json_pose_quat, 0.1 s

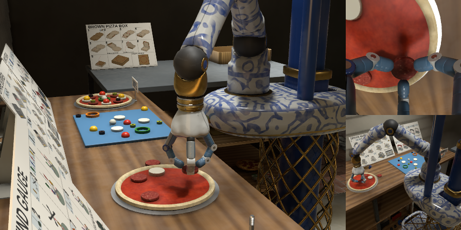R 415 396 58, 0 -2 -100, -67 75 -1, 32, tips 0 -24 133, 22 12 132, -21 12 133. Base. Camera 743 1281 459, -30 -91 -27, -95 31 -1
{"arm": {"position": [0.415, 0.396, 0.058], "rotation": [0.003, 0.357, -0.934, 0.008], "gripper": 0.032, "thumb": [0.000, -0.024, 0.133], "index": [0.022, 0.012, 0.132], "middle": [-0.021, 0.012, 0.133]}, "base": [0.000, 0.000, 0.000]}

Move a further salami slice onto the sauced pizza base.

{"arm": {"position": [0.414, 0.415, 0.036], "rotation": [0.000, 0.377, -0.926, 0.005], "gripper": 0.017, "thumb": [0.000, -0.019, 0.130], "index": [0.015, 0.008, 0.129], "middle": [-0.014, 0.008, 0.128]}}
